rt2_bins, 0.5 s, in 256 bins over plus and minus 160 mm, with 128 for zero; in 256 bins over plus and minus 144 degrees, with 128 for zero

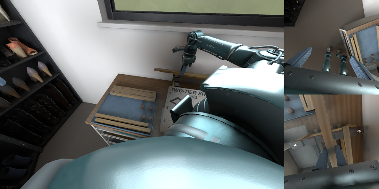R 318 -628 241, 1 0 -100, 58 -82 0, 22. L 526 169 435, 0 0 -100, 0 -100 0, 110. Base. Head -42 47. Camera 88 -53 609, 51 -46 -73, -67 -74 0

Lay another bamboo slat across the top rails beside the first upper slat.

0 121 118 129 128 128 128 255 128 128 128 128 128 128 0 128 128 128 128 128
